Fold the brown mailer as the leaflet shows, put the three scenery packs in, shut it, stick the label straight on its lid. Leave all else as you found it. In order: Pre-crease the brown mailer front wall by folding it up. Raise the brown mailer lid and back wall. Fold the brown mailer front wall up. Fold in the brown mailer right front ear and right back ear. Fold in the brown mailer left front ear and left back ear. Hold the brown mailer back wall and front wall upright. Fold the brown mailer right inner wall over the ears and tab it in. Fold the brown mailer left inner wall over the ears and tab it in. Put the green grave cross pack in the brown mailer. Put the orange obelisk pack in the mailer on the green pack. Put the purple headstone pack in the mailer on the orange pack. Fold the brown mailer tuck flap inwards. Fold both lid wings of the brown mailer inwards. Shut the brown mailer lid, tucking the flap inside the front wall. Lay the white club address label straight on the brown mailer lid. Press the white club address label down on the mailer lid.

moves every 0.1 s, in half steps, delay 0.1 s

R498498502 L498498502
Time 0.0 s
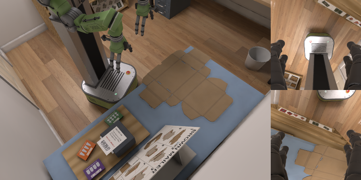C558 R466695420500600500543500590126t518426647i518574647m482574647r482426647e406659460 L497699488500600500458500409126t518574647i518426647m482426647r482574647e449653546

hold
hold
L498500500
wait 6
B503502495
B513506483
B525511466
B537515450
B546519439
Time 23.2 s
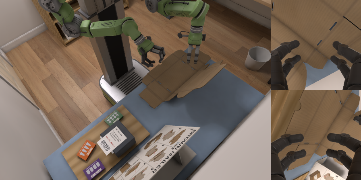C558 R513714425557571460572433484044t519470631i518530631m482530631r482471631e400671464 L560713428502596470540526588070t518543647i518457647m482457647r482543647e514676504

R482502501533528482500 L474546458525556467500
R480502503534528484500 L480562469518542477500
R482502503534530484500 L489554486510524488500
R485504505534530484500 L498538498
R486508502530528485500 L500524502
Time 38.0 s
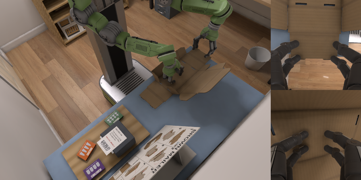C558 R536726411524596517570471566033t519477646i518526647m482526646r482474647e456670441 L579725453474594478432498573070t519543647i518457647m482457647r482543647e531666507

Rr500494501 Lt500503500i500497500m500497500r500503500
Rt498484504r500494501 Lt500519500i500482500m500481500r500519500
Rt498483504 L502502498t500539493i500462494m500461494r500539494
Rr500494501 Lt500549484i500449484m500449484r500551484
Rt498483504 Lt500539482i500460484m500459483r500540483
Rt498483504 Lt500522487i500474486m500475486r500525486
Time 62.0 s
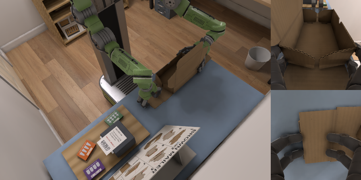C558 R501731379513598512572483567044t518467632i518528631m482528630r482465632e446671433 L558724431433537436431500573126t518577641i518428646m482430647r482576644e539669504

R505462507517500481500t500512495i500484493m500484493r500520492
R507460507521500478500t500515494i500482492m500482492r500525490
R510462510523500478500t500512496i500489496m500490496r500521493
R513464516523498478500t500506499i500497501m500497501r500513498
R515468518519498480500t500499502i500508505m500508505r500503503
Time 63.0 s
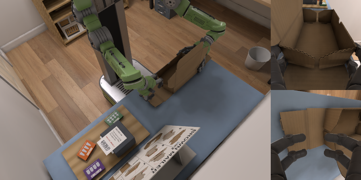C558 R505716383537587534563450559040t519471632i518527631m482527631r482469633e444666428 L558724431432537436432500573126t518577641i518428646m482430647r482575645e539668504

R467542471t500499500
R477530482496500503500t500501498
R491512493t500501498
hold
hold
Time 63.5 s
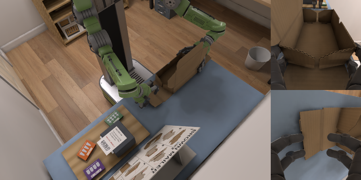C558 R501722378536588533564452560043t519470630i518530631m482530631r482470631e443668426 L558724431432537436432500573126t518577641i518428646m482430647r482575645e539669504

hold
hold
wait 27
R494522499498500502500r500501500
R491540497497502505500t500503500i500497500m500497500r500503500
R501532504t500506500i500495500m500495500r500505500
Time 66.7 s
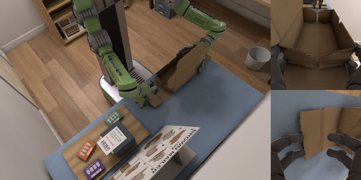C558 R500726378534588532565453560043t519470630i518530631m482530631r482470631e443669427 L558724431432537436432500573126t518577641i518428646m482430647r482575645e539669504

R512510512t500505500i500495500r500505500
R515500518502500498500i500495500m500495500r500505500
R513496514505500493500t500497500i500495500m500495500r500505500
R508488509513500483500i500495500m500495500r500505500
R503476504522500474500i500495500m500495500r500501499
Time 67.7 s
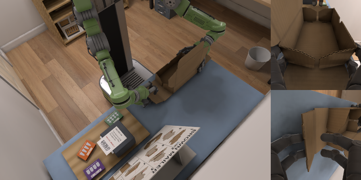C558 R503722381554569549551428547027t519472631i518515631m482516630r482476631e441668422 L558724431432537436432500573126t518577641i518428646m482430647r482576645e539669504

R496504499i500495500m500495500
R496504499i500495500m500495500
R495504497i500495500m500495500
R495504497t500495502i500495500m500495500
R496502499i500495500m500495500
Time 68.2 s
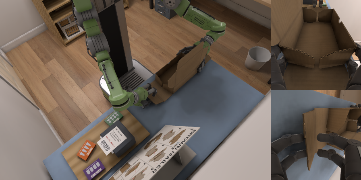C558 R502723380553569549551428547020t519472631i518508631m482509631r482476631e441668421 L558724431432537436432500573126t518577641i518428646m482430647r482576645e539669504

R496502499t500498502i500498499m500498499r500503499
R500496502498500502500t500504500i500495496m500495496r500508497
R510476510488500514500t500509498i500491493m500491493r500513495
R520456519476500526500t500508497r500512495
R527448528471500531500t500505496i500494496m500494496
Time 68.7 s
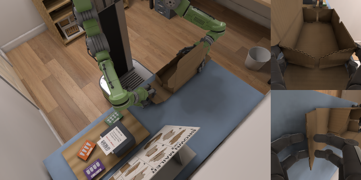C558 R503721381549575545555434551010t519474631i518500626m482500626r482484628e442667425 L558724430432537436432500573126t518578641i518428646m482430647r482576644e539669504

R534450533469500534500t500509496i500489497m500489497r500514496
R539458536469498534500
R541466539471498533500m500490497
R544472541471498533500i500491494m500491494 Lt500499500
R544478543471498531500i500490493m500490493r500517493
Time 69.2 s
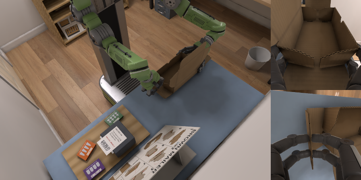C558 R511710388523595520571470564000t519482628i518498629m482498629r482481630e449663435 L558724430432537436432500573126t518579640i518425644m482429646r482577644e539669504

R547484547471498531500
R549494546473498533500
R556502551473498533500i500492494m500492494
R554510552477498530500t500504499i500495496m500495496r500515495
R537510538488498514500t500504498i500501500m500501500r500508497
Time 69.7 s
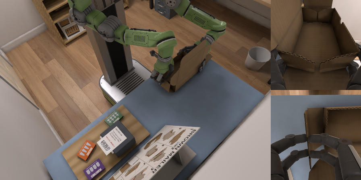C558 R520707397492599492574511567000t519475631i518492626m482492626r482475633e461658441 L559724432433538436431500573126t518579640i518424644m482430646r482577644e540668505

R506504509500498500500t500502498i500503502m500503502r500503498
R477500486516498485500t500501498i500502501m500502501r500502498 Li500507503
R462496470524498475500t500499499i500502501m500502501r500500498 Lm500528505
R452492460529500469500t500498499i500503500m500503500r500499498
R447488454532500464500t500495500i500508501m500508501r500496499
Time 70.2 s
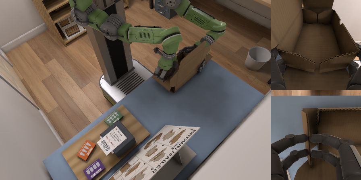C558 R520707397500600500574500568003t519477629i518497629m482497628r482477632e455659438 L558725431432538437432500573126t518578640i518425645m482430647r482576644e539669504

R445484453532500464500t500495502i500517502m500517502r500493499
R445482453532500464500t500497502i500521502m500521502r500493499
R452482460531500468500t500501501r500497499
R462486468526498473500t500504501m500510501r500501500
R478492481515500483500t500505500i500504500r500504500
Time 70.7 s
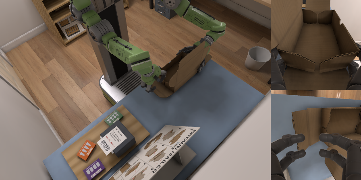C558 R507702385532590530566456561028t519474630i518519630m482519630r482470630e445658430 L558725431432537437432500573126t518578640i518425645m482430647r482577644e539669504

Rt500505500i500502500r500505500
R498498502r500505500
Rr500505500
R498502498498500500500r500505500
R483518474489504496500
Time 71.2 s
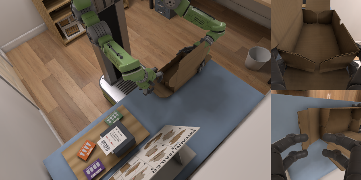C558 R506702384535588532565453559025t519479630i518521630m482520631r482477630e444658429 L558725431432537437432500573126t518578640i518425645m482430647r482576644e539669504

R469536451478510492500 Li500507503
R461548440474512490500
R463554441476512490500
R475568460488510490500
R489578484502504487500
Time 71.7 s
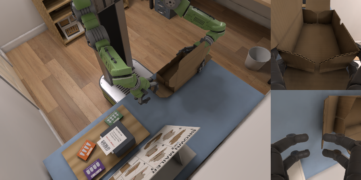C558 R499713371544589514567458561025t519479630i518521630m482521631r482479630e439668431 L558725431432537437432500573126t518578640i518425645m482430647r482576644e539669504

R517568515517502479500
R544542541525500469500
R571500567522500474500
R587466580513500483500
R580460575507500493500
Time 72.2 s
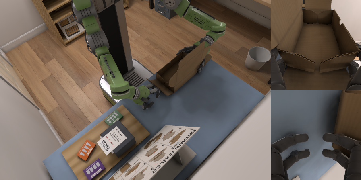C558 R510722380559576526557437553025t519479630i518520630m482521631r482479630e439672434 L558725431432538437432500573126t518578640i518425645m482430647r482577644e539669504

R561470558i500501501
R548482544
R543490539i500502501
R536500534i500503501
R532508531i500508505 Lt500501501i500505502m500521505r500475507
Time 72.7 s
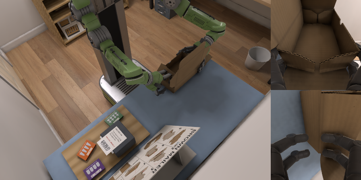C558 R525716393561574528556435552019t519479630i518515626m482521631r482479630e441672439 L558724431432538437432500573126t518578640i518425645m482430647r482577644e539668504

R523514524500502500500i500511507 Lt500500501i500502501m500507502r500492503
R513516516497502505500i500514510 Lt500500499i500499500m500499500r500501500
R508516511488502514500i500512509 Lt500500499m500499500
R506514509477500522500t500502501 Lt500501500i500499501m500499501r500501501
R503512508473500529500 Lt500503501i500499501m500499501r500501501
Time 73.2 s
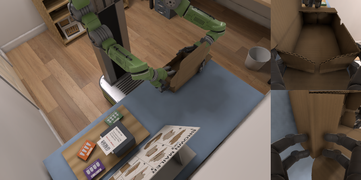C558 R528718397556579524560442555032t519478629i518526633m482521631r482479630e443672440 L558725431432537437432500573126t518580639i518421643m482427646r482580643e539669504

R503514506471502531500t499502502i500500501 Lt500505500i500498499m500496499r500502500
R503514504466504528500t499502501i500507502m500498499r500502500 Lt500501502m500495497r500499500
R500516502461506523500t500504498i500501499m500494497r500505498 Lt500497504i500502500m500495497r500497501
R498518500454506518500i500499498 L498500500t500495504i500504502m500501501r500493503
R496520499451506511500i500494497 L500500502t500490505i500513505m500512505r500487505
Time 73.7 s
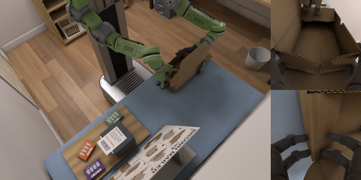C558 R529721396536593496571475566037t518479630i518532634m482518629r482481630e445672446 L558725431432537437432500573126t518586640i518418642m482421644r482581643e539668504

R495520497450506503500i500496499m500497500 L500500502i500512505r500488505
R493522495451504496500r500503499 L500500502r500491504
R493522493456502491500r500503499 L503500504i500510504m500509503r500491504
R492520491461500486500t500502500i500498500m500497499r500504499 L503500504t500493503i500512505m500511504r500489504
R494514489469500487500t500497502i500493498m500505502r500495502 Li500513505m500512504r500487504
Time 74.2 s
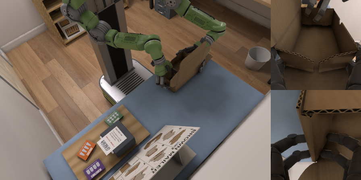C558 R528724394537583458574501568029t519482629i518527632m482516629r482484628e435679455 L558725432432537437432500573126t518581642i518422644m482426646r482577645e540668504

R496508487478500490500t500497502i500494498m500506503r500493503 Lt500493503i500514505m500514504r500486504
R498504490487500494500m500507503 Lt500492504i500516506m500516505r500485505
Ri500495499m500502501r500498501 Lt500492503
Ri500495499 Lt500495502i500510504m500510503r500490504
R498500498i500495499 Lt500497501i500507503m500507502r500493503
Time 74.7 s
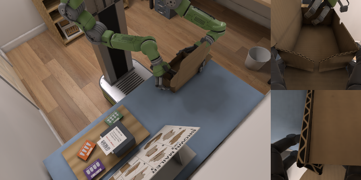C558 R528725392542574448574506567028t519479631i518523631m482522631r482478631e432681457 L559725431432537436432500573126t518580643i518423644m482427646r482576645e540668504

Ri500495499 Lt500499501i500505503m500504502r500494503
Rt500504500i500499500m500496500r500504500 Lt500499501i500502502m500502501r500496502
Rm500495500r500505500 Lt500499501m500501501r500497502
Rt500504500i500501500m500495500r500505500 Li500503501m500501500r500497501
Rt500503500m500494500r500505500 Li500503501r500497501
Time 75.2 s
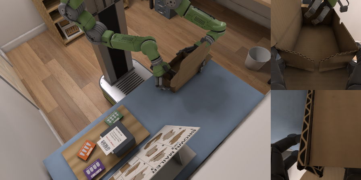C558 R528726392542574448574506567024t519482631i518522631m482518631r482482631e432681457 L559725432432537436432500573126t518582642i518420643m482425646r482579644e540668504

Rm500494500r500505500 L498500502t500499501m500501500r500497501
Rt500503500m500500499r500505500 Li500502501r500498501
Rt500503500m500501499r500505500
Rt500503500r500500499
Rt500503500 Lt500499500i500501500
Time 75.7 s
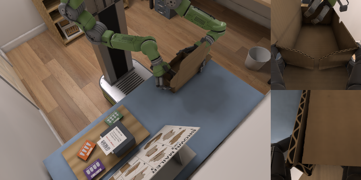C558 R528725392542574448574506567021t519486631i518524631m482516631r482487631e432681457 L559725432432537437432500573126t518582642i518421644m482425645r482578644e540668504

Rt500503500r500499499 Lm500500501r500499500
Rt500503500
Rt500501498i500493497m500494497r500506497 Lm500501501r500498501
Rt500507494i500484492m500486492r500514492 Lt500496502i500506503m500509503r500493503
Rt500512491i500477487m500479487r500521487 Lt500493503i500511505m500513504r500488505
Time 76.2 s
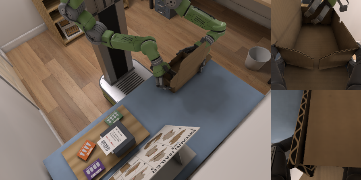C558 R528726392542574448574506567016t519489630i518522630m482515630r482487630e432681457 L559725432432537437432500573126t518581642i518421643m482424646r482578644e540668504

Rt500512492i500482490m500480488r500520487 Li500510504m500511503r500489504
Rt500509494i500488494m500483490r500518489 Lt500496502i500506502m500507502r500491503
Lt500498501i500502501m500504501r500494502
Lt500499501i500500501m500502501r500496502
Ri500487493 Lt500499500m500501500r500497501
Lt500499500i500501500m500501500r500498501
Lt501500500m500501500
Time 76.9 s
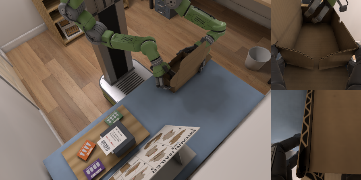C558 R528726392542574448574506567005t519492628i518513627m482512629r482491629e432681457 L559725432432537437432500573126t518580643i518421644m482425646r482577644e540668504

R500500502498500498500t499507496i500489494m500485491r500515491 Lt500501500i500501500m500500501r500499501
R500504500490498492500t499505497i500492496m500488493r500512493
R498508500486498488500t500503498i500495497m500490495r500510495
R496510503486498488500t500502498i500496498m500492495r500508495 Lm500501500
R496516503491500493500t500502499i500497499m500493495
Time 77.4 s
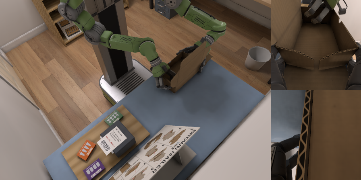C558 R529726392547567443574505568005t518491628i518513626m482511629r482490630e428683459 L559725432432537437432500573126t518582642i518421643m482424646r482578644e540668504

R496522503495500497500t500501500i500498500m500494496r500507495 Li500501501
R496526503i500499500m500495497r500507496 Lr500497501
R494526503t500502499i500500501 Lt500496502i500506503m500505502r500493503
Rr500507496 Lt500495502i500509504m500507503r500492503
hold
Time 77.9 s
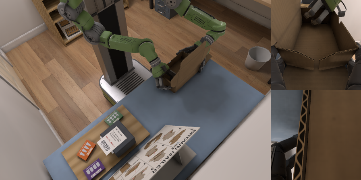C558 R529727392548567443574505567006t518490628i518513626m482511629r482490629e429683459 L559725432432537437432500573126t518580643i518422644m482426646r482578645e540668504

R494522501t500502499r500506497 Lt500498501i500505502m500504501r500495502
Lt500499500i500503501m500502500r500496501
Lt500500501i500502501m500501500r500497501
R494520501496500499500t500504498i500497499m500492495r500510495 L504498501t500499501i500501501r500498501
R494514501496500501500t500509494i500490494m500485490r500516489 L519494515503502495500t500499500i500501500m500500501r500500501
R494512501494500503500t500510493i500488493m500483488r500519487 L533490529507502491500t500499500i500501500r500501500
R496516503i500488493 L541484536514502485500t500502499i500498499m500498500r500502499
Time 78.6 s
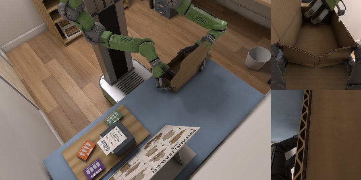C558 R529727392547568443573507568005t518491628i518513626m482511628r482490628e429683458 L563724435433540438432501574126t518580643i518423644m482425646r482578645e542667505

R494520503493500497500r500519488 L537482536519502480500t500503499i500496498m500494497r500503498
R494520503493500497500 L537478536522500476500t500501500i500497499m500494496e488490512
L534480533522500476500e488494510
L522486519514500485500
hold
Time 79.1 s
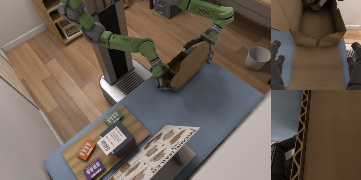C558 R529727392547567442573507568005t518491628i518513626m482511629r482490629e429683458 L571720443442561446432500574126t518582643i518419643m482419643r482581643e540664508

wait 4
L498498500
hold
hold
L498500500
Lt500499500r500499500
Lt500497501i500503501m500502501r500497501
Lt500495503i500505503m500505503r500495503
Lt500494503i500506503m500506504r500494503
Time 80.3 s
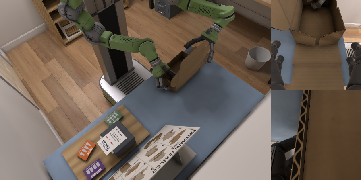C558 R529727392547567442573507568005t518491628i518513626m482511629r482490629e429683458 L571720443442561447432500574126t518580643i518420643m482420643r482579643e540664508

Lt500495503i500505503m500505503r500495503
hold
Lm500502501
hold
L500498502t500499500i500501500m500502500r500499500
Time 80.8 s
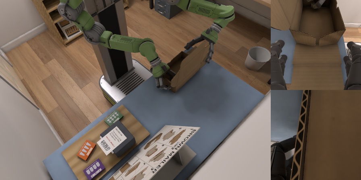C558 R529727392547567442573507568005t518491628i518513626m482511629r482490629e429683458 L571720443442561447432500574126t518574647i518426647m482426646r482574647e540664508

L503490508508500490500t500494500i500507500m500508500r500493500
L511482514519500478500t500488500i500512500m500512500r500488500
L514474520523502472500t500489500i500511500m500512500r500489500
L516474522525502471500t500491500i500511500m500512500r500489500
L516474520525500471500t500494500i500511500m500512500r500489500
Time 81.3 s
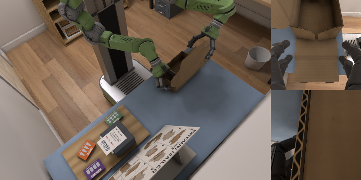C558 R529727392547567442573507568005t518491628i518513626m482511629r482490629e429683458 L574716448453578457433501574106t518561647i518439647m482440647r482560647e535662508

L513476516525500471500t500495500i500511500m500512500r500489500
L508482511520506474500t500495500i500511500m500512500r500489500
L503488504512514478500t500493500i500511498m500512495r500489498
L500494500505524481500t500492499i500511493m500512490r500489493
R492522499 L498498500499532482500t500491499i500512488m500513485r500488488
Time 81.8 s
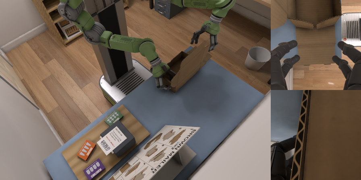C558 R529727392547567442573507568005t518491628i518513626m482511629r482490629e429683458 L577712450470591473440504580078t518551647i518457645m482460642r482543645e530661507

R487522494 L498500498493534485500t500491497i500512486m500511488r500488486
R482520491 L496500499493534485500t500491494i500511490m500510493r500489490
R477520486 L495500497494536487500t500491491i500505495m500503498r500495495
R472520480 L495498495496536487500t500489487i500503498m500503499r500497498
R470520479 L495498493496536487500t500489490i500503500m500502500r500497500
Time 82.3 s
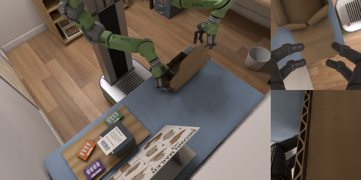C558 R527727390546567442574507567005t518492628i518513626m482512629r482490629e428683459 L577713451474594477469515594049t518535637i518471631m482472631r482529631e529663507

R470520479 L495498493496536487500t500491494i500503500r500497500
R470520479 L495500493496536487500t500498503i500505499m500505499r500495499
R472520480 L495502495496536487500t500507504i500501500m500501500r500499500
R475520482 L493502493496536487500t500501499
R477520484 L493502493496536489500t500498496
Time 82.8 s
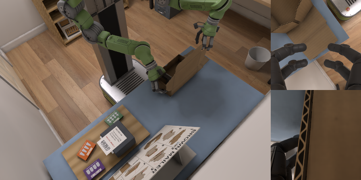C558 R522727386546567442574507567005t518492628i518513626m482512629r482490629e426683460 L576713449479596481504521598042t518532634i518474631m482475630r482525631e527666506

R477520486 L493500493498536488500m500499500
R482520489 L493500493498536488500m500499500
L493502493498536488500t500497500
L495502495498536488500
R491520497 L495502495498536488500t500498500
